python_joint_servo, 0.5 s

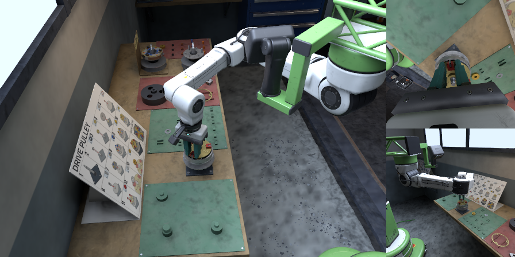R joints 16 88 -98 106 -94 83 -19, 667 260 109, 0 -1 -100, 94 33 0, 24. Torso joints 419. Base. Camera 109 757 914, 54 -49 -68, -70 -72 -4
arm.servo_j([0.272, 1.533, -1.711, 1.846, -1.647, 1.454, -0.326])
arm.gripper.move(0.024)
torso.move(0.419)
base.move(0.000, 0.000, 0.000)

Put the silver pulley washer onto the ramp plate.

arm.servo_j([0.300, 1.570, -1.646, 1.814, -1.594, 1.503, -0.533])
torso.move(0.421)
